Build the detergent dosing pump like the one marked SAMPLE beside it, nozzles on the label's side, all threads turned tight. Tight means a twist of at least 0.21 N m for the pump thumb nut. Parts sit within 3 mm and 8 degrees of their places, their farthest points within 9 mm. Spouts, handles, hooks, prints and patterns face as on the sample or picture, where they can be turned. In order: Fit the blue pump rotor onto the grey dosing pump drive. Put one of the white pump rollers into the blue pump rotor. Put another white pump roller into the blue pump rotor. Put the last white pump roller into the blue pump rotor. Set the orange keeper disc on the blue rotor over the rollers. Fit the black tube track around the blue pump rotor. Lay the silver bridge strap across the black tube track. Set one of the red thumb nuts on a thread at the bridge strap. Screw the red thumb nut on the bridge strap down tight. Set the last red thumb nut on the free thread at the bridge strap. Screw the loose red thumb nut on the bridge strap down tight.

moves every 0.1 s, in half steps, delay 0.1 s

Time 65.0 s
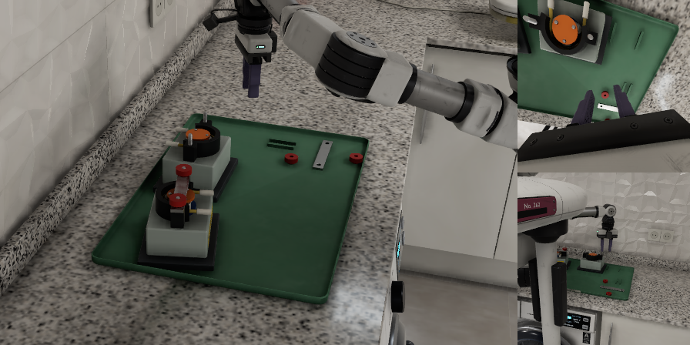C528 R506669652500600500482500598036e542620570

R552510515500574500500e494520493
R549510513499574498500
R549514513499572498500
R551514513500572500500
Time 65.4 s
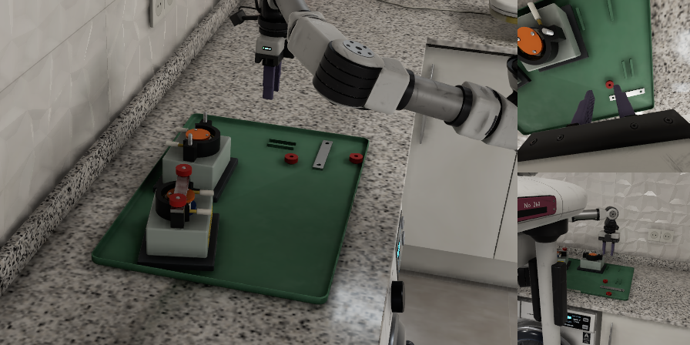C528 R516671655500600500534500594036e541624569

R552516515500574500500
R551518513500574500500
R551522513500574500500
R551526513499574498500
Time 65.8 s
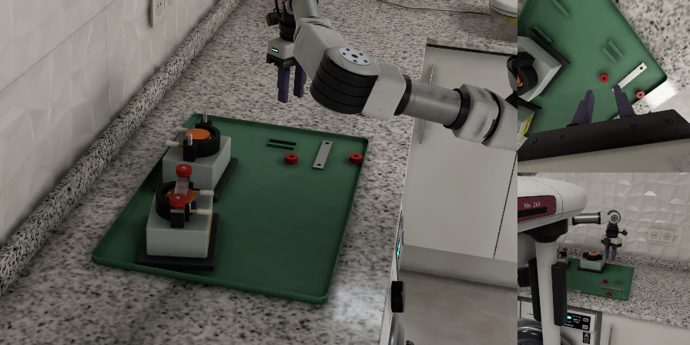C528 R527675658499600500576500566036e541627569

R550530515499574498500
R549536513500574500500
R549546511500570500500
R547552512500566500500
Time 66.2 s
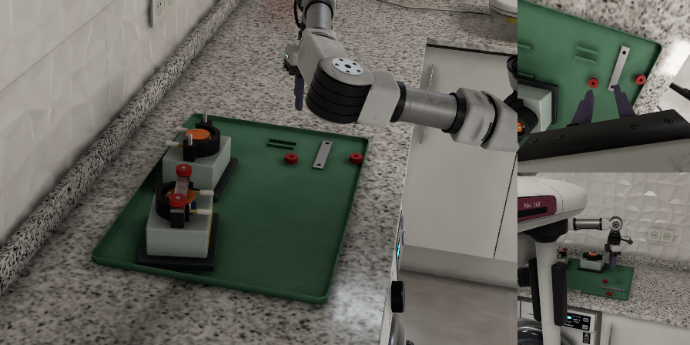C528 R537681660499600501598501519036e539632570

R541560512499556498500
R532564510502546499500
R522570504502532499500e495544504
R513568503500520500500e495544504
